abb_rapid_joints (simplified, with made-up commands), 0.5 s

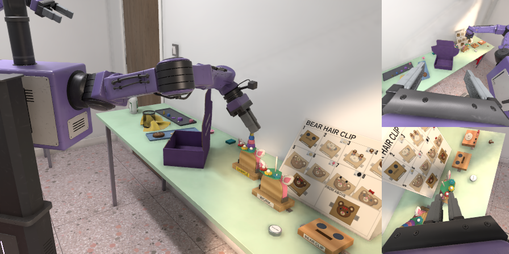R joints 56 119 114 109 34 102 71, 272 -712 274, -15 -59 -79, -97 25 -1, 17. L joints 135 58 88 97 129 79 -61, 438 110 638, 17 -87 -47, -98 -12 -15, 94. Torso joints 756. Base. Camera -779 -743 647, 91 23 -34, 24 -97 0
T_ROB_R: MoveAbsJ [55.7,119.0,114.1,108.6,33.8,101.9,70.5], v10, fine, tool0;
T_ROB_R: g_MoveTo 17.0;
T_ROB_L: MoveAbsJ [135.1,58.2,88.0,97.0,128.8,78.8,-60.6], v10, fine, tool0;
T_ROB_L: g_MoveTo 94.0;
Set_torso [755.9];
Set_base [0.0,0.0,0.0];

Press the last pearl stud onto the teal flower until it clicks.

T_ROB_R: MoveAbsJ [45.2,121.0,138.0,105.6,32.3,124.0,58.5], v300, fine, tool0;
T_ROB_L: MoveAbsJ [135.1,58.3,88.0,97.1,128.8,78.8,-60.6], v10, fine, tool0;
Set_base [0.1,0.0,0.0];
